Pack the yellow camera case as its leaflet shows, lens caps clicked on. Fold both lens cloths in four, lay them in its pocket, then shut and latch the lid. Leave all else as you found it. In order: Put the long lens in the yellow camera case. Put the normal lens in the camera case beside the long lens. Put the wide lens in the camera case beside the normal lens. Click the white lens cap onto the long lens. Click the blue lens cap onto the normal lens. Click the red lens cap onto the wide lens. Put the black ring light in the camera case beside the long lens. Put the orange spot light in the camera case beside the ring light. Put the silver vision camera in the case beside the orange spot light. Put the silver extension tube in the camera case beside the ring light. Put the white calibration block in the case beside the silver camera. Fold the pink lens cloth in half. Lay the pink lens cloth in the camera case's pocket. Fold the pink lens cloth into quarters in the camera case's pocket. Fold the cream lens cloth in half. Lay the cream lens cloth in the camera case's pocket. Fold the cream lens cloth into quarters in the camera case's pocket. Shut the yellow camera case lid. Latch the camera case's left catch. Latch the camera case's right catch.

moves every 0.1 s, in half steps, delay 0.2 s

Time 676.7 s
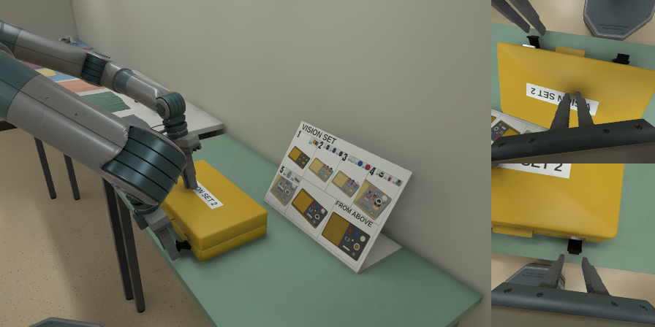C528 R457680456522596516557500418044e469570379 L463662512519598488421522557015e381581566

R509506508
hold
hold
hold
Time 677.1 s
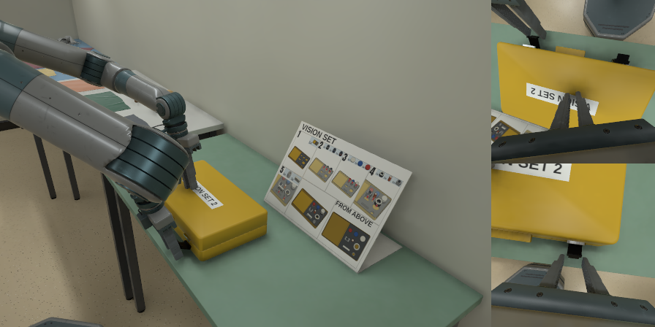C528 R459681458522597514557499418044e470571381 L463662512519598488421522557015e381581566

R498498501
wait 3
R497498500500500500497
hold
hold
R500498500500500500497
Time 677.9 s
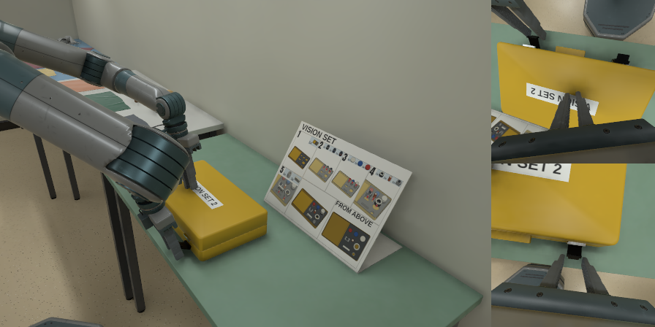C528 R459681458522597514557499418041e470571382 L463662512519598488421522557015e381581566

hold
R500498500500500500497
hold
R497500500500500500497
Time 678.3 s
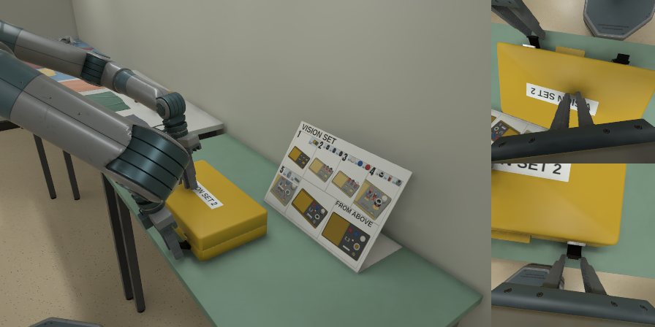C528 R459681458521597514557499418035e470571381 L463662512519598488421522557015e381581566

hold
R497500500500500500497
R498498501
R498498501500500500497
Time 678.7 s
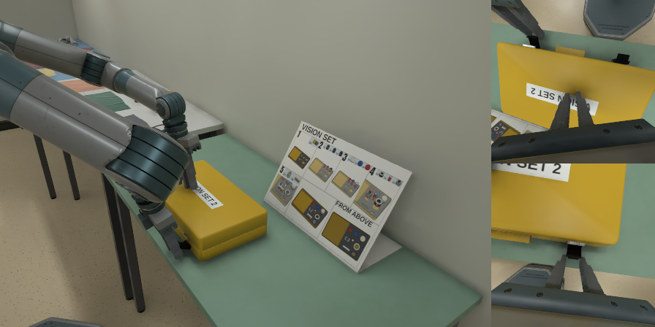C528 R459681458521597514557499418029e470571381 L463662512519598488421522557015e381581566

hold
R500498500500500500497
hold
hold
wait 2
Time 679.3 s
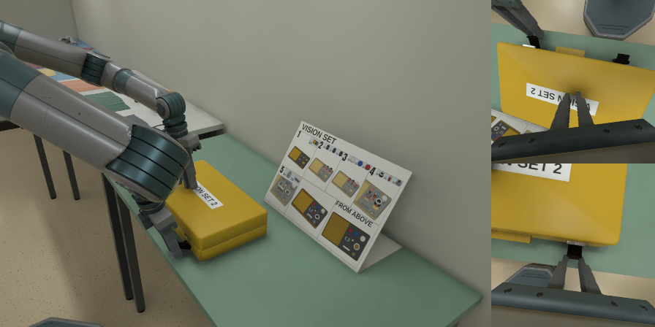C528 R459681458521597515558500418026e470571381 L463662512519598488421522557015e381581566

R500496500
R500492500
R500488500
R500484500
R501484502
R501484502
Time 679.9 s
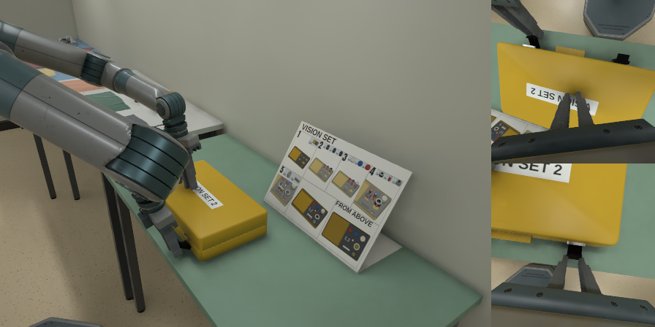C528 R459680458521597515558500418026e470570381 L463662512519598488421522557015e381581566

R504484502
R504484502
R505486503
R505486503
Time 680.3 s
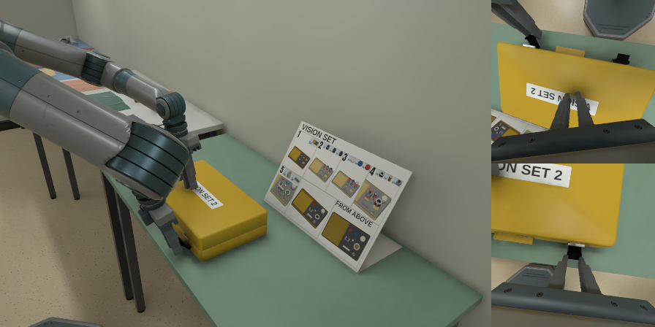C528 R459678458521597515558500418026e470569381 L463662512519598488421522557015e381581566

R505486503
R507488505
R507488505
R507488505
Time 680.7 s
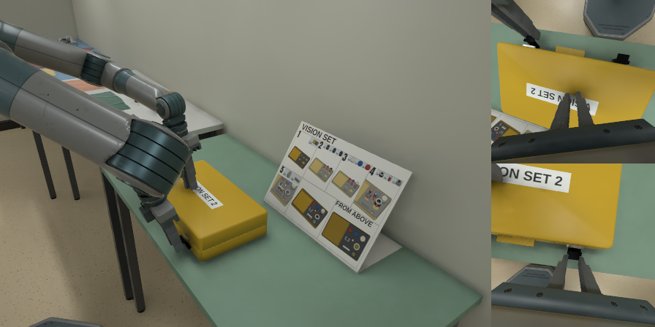C528 R460676459521597515558500418026e471568381 L463662512519598488421522557015e381581566

R509488505
R509488505
R509490505
R505494503
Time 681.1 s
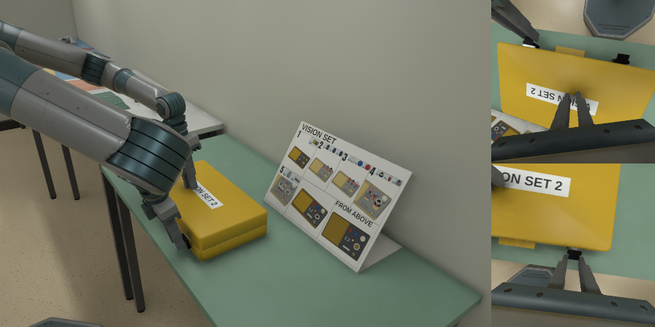C528 R461675460521597515558500418026e471567381 L463662512519598488421522557015e381581566

R504496502
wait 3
R498498501500500500500
hold
hold
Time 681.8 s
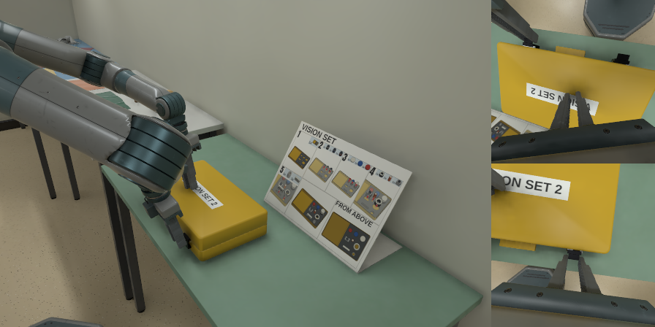C528 R462674460520597514558500418026e472566381 L463662512519598488421522557015e381581566

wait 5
R498498501500500500490
R501498502500500497490 L499506498
R504496502500502497490
hold
R504496502500502497510 L499504498499502498503
L499502498
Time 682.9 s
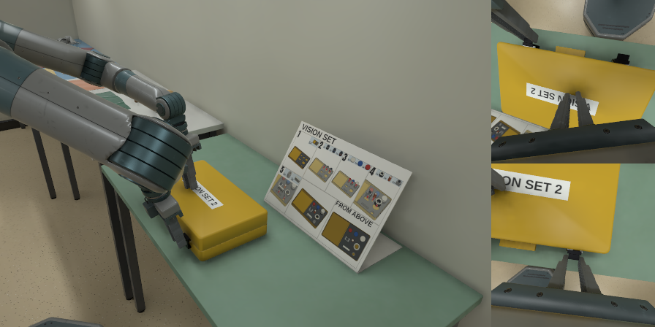C528 R462674460520597514558500418026e472566381 L463662512519598488421522557015e381581566

R497496500500500497519 L496500501500500500508
R489494496 L493490503
R481488490500500500515 L485476510500500500524
R468472477 L475448517
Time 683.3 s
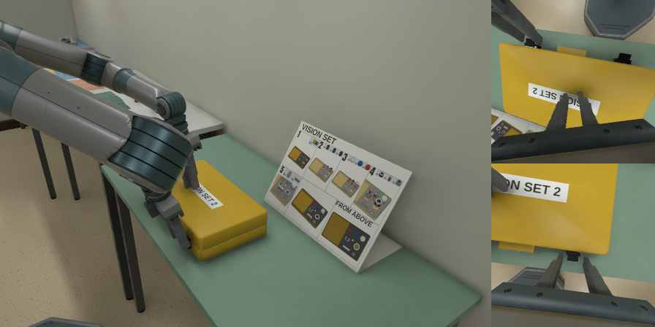C528 R463674460521597515557500418054e472566381 L464662511519597488421523557025e381581566

R461458465498502501509 L466428525500500500513
R470442457497502503500 L451422535503498503500
R488432453497502505509 L433432544503498507511
R509426451495504507500 L420442554505496509500
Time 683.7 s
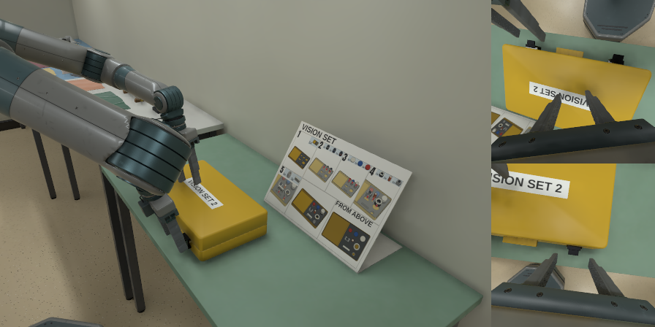C528 R459670457521597514557500418078e470564376 L461654514519597488421522557062e379577573

R521422452495504509508 L413450561504496512512
R526422453495506509500 L410454563504494512500
R527420454493506511509 L408456564504496512511
R529420453492506509500 L410456563506496513500
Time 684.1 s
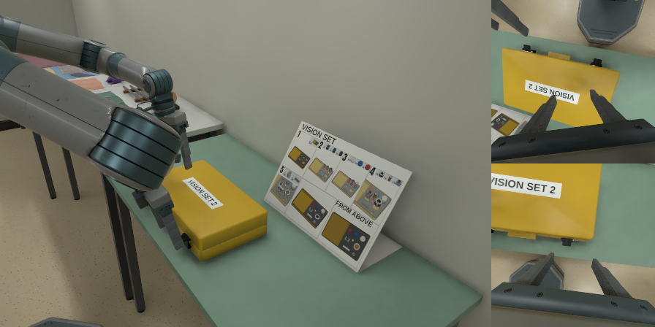C528 R460659449518598512556500417095e469555367 L449646522515598491419518556085e372572583

R529420453492504509508 L410458563507496512511
R530420455494504508500 L411456562507494512500
R530422455495504509508 L410458563506494511511
R529422456495506509500 L411458562504494512500e445464550
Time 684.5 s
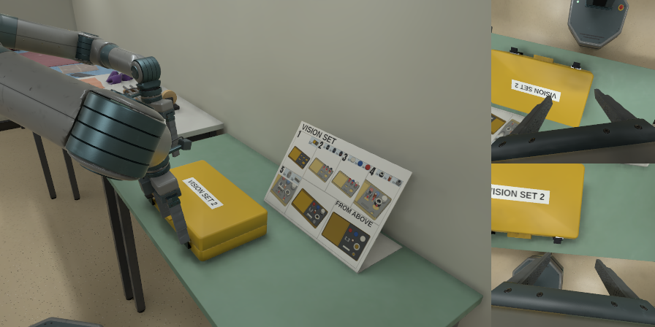C528 R464648443514599508553500415112e466548360 L437640531510599494417512554107e366569590

R527424457495506509506 L413460561504496512508e447462546
R524430460494504508500 L420462554504496512500
R521440465495504507500 L431468546505496509500
R514454473 L448476534503498507500
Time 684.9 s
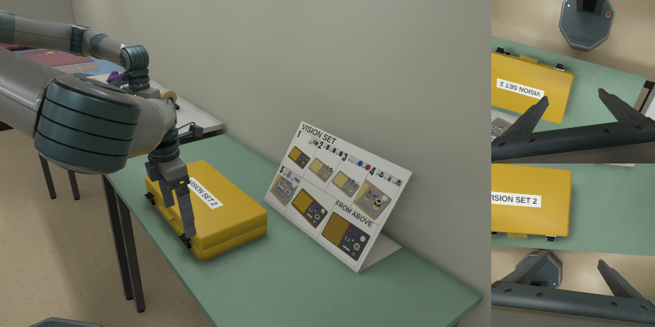C528 R470635435508600505551500414126e461540350 L423633541504600497415505552126e354562600

R510468481497502503500 L463482525502498506500
R504480489
R502490496
hold
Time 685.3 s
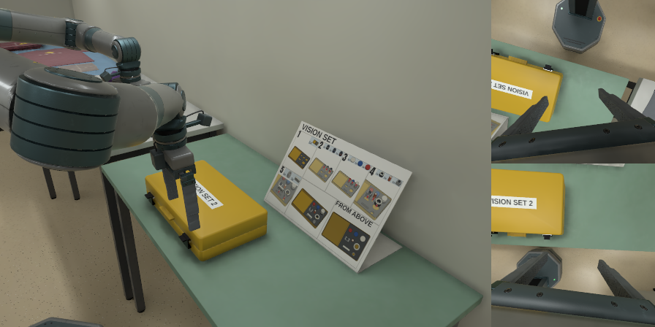C528 R473628431506600503550500413126e458538347 L415629547501600499414501551126e350559603

L496498501
hold
hold
hold
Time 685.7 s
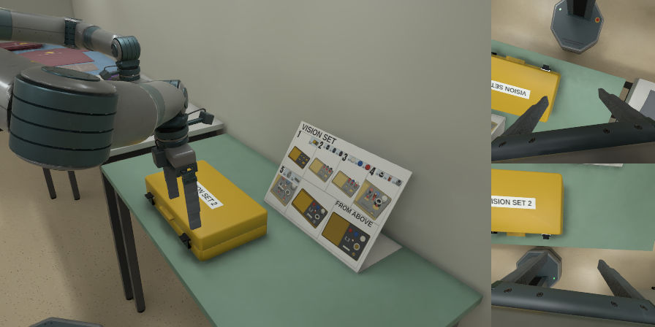C528 R473627430506600502550499413126e458538347 L414629547500600499414500550126e350559603

hold
R496498501
hold
hold
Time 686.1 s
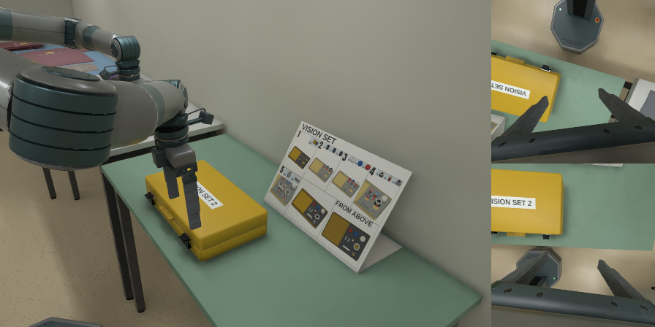C528 R473627430506600502550499413126e458538347 L414629547500600499414500550126e350559603

hold
hold
hold
hold
